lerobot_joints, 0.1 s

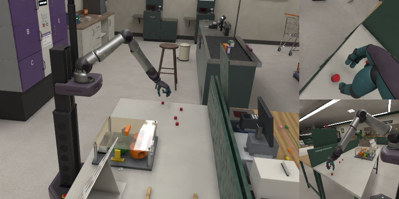R joints -32 59 5 84 97 -18 -80, 589 332 78, 0 0 -100, 98 17 0, 44, tips 15 17 124, 23 76 125, 7 76 126, -10 40 66, -21 39 60. Torso joints 829. Base. Camera 722 -1766 964, -10 91 -40, 99 13 4
{"j1.pos": -31.8, "j2.pos": 59.0, "j3.pos": 5.1, "j4.pos": 83.7, "j5.pos": 97.0, "j6.pos": -18.1, "j7.pos": -79.9, "grip.pos": 46, "thumb_x.pos": 15.2, "thumb_y.pos": 17.5, "thumb_z.pos": 124.3, "index_x.pos": 23.4, "index_y.pos": 76.2, "index_z.pos": 125.1, "middle_x.pos": 6.9, "middle_y.pos": 76.2, "middle_z.pos": 125.5, "ring_x.pos": -9.7, "ring_y.pos": 39.9, "ring_z.pos": 66.2, "little_x.pos": -21.2, "little_y.pos": 38.6, "little_z.pos": 59.6, "t1.pos": 829.2, "forward.pos": 0.0, "left.pos": 0.0, "turn_left.pos": 0.0}

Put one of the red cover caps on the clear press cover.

{"j1.pos": -34.5, "j2.pos": 63.1, "j3.pos": 1.4, "j4.pos": 82.2, "j5.pos": 90.7, "j6.pos": -15.8, "j7.pos": -70.9, "grip.pos": 46, "thumb_x.pos": 15.4, "thumb_y.pos": 16.8, "thumb_z.pos": 124.3, "index_x.pos": 23.4, "index_y.pos": 76.4, "index_z.pos": 125.9, "middle_x.pos": 6.8, "middle_y.pos": 75.5, "middle_z.pos": 125.6, "ring_x.pos": -9.7, "ring_y.pos": 39.9, "ring_z.pos": 65.8, "little_x.pos": -20.9, "little_y.pos": 38.6, "little_z.pos": 59.6, "t1.pos": 829.3, "forward.pos": 0.1, "left.pos": -0.2, "turn_left.pos": 0.0}
